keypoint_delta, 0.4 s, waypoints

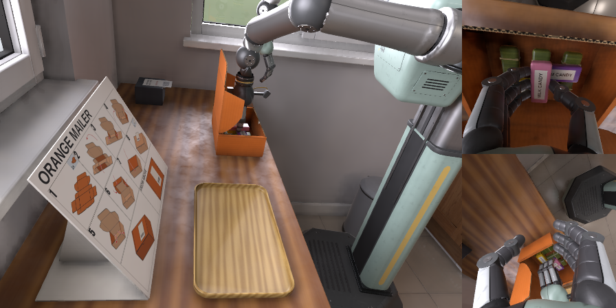R 144 360 1206, -1 100 1, 91 1 -42, 47, tips 0 -33 145, 23 32 147, 0 32 147, -23 32 146. L 83 478 991, 0 100 1, 13 1 -99, 27, tips 0 25 145, 23 -21 146, 0 -20 147, -23 -19 147. Base. Camera 1336, 6 52 85, 99 -12 0

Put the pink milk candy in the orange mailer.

R500500500505500498495500502t500503500i500498500m500497500r500498500 L500499498498501515501501486t500496499i500502499m500502499r500502500 B499500500
